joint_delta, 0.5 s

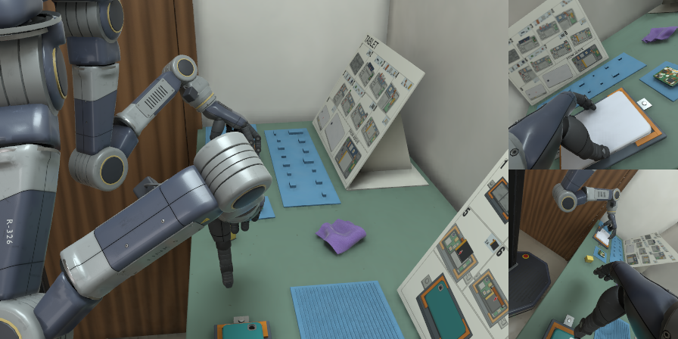R joints 82 34 -74 116 80 -105 -61, 318 -185 115, 0 9 -100, 3 100 9, 96, tips 15 -12 123, 21 106 124, 4 106 125, -13 107 122, -28 104 102. L joints 75 -7 -24 118 31 -92 -41, 342 325 37, 1 -16 -99, -100 0 -1, 79, tips 16 -1 125, 24 -89 126, 6 -101 125, -10 -42 56, -22 -41 51. Torso joints 581. Base. Camera 324 -816 559, 5 90 -44, 100 -7 -3

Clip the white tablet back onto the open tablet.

R493502502498500502504500t500500500i500500500m500500500r500500500 L498480507474493535474485t500488501i500499500m500512500r500500500l500500500 B500500500
